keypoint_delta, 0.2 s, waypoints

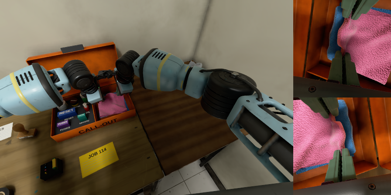R -133 456 434, -34 92 20, -37 -33 87, 3. L -206 456 400, 3 93 36, 36 33 -87, 3. Base. Head -6 49. Camera 1308, 0 75 66, 100 0 0

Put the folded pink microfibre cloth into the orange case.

R498506509501501499497497506 L496506506501501500498497508 B500500500
